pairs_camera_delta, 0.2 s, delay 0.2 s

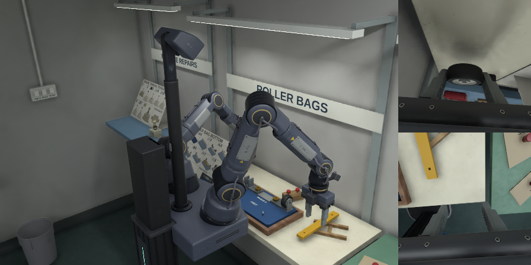R 429 313 1395, 6 92 39, 57 29 -77, 58. L 192 127 2211, -36 45 82, -77 35 -53, 58. Base. Camera 1030, -6 -92 -38

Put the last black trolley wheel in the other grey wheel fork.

R: position x=+0 y=+0 z=+0 | L: position x=+23 y=-15 z=-67 rotation rx=+11.5 ry=-14.7 rz=-25.1 grip=-10 | base forward=+0 left=+0 turn_left=+0.0
